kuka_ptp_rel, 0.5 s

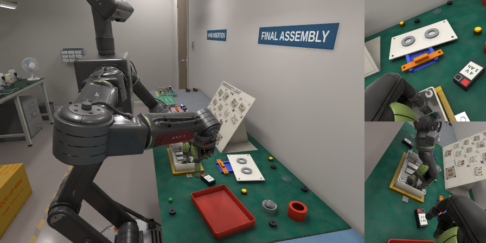R joints 94 94 -108 125 113 -54 -55, 302 -296 155, -1 2 -100, 27 96 1, 51, tips 15 2 124, 15 92 125, 6 43 74, -10 40 66, -21 39 60. L joints 35 14 -80 116 7 -89 93, 327 -81 32, -8 -30 -95, -99 -3 10, 0, tips 15 -41 124, 17 -55 125, 6 -44 66, -10 -42 59, -22 -40 53. Torso joints 458. Base. Camera 138 -908 564, 17 91 -37, 98 -19 -1

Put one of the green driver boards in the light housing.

R: PTP_REL {A1 -1.40, A2 -19.64, A3 -3.77, A4 -10.15, A5 12.51, A6 10.69, A7 -4.54}
R: GRIP(50.8)
L: PTP_REL {A1 0.35, A2 -0.33, A3 0.42, A4 0.80, A5 0.45, A6 -1.22, A7 -0.20}
L: GRIP(8.0)
L: SET_thumb({thumb_x -0.2, thumb_y 11.8, thumb_z 0.6})
L: SET_index({index_x -1.6, index_y -9.3, index_z 0.4})
L: SET_middle({middle_x 0.0, middle_y -1.0, middle_z 4.9})
L: SET_ring({ring_x 0.1, ring_y 0.9, ring_z 4.4})
L: SET_little({little_x 0.2, little_y 1.5, little_z 2.2})
